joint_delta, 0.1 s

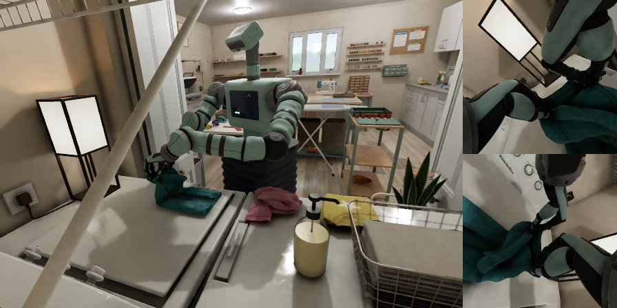R joints 49 8 -41 101 49 -140 97, 493 -24 126, 12 -24 -96, 99 1 12, 0, tips 11 30 105, 17 41 105, 2 43 107. L joints 58 36 -48 85 81 -54 16, 572 20 123, 12 -24 -96, -63 73 -26, 0, tips 12 -33 106, 19 -44 106, 5 -45 106. Torso joints 342. Base. Camera 839 767 470, -61 -71 -35, -74 66 -6

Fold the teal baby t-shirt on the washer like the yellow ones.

R499487499500497484507500t505527489i499485493m502489494 L492513504519500501503501t503473488i497518491m499509496 B482529500
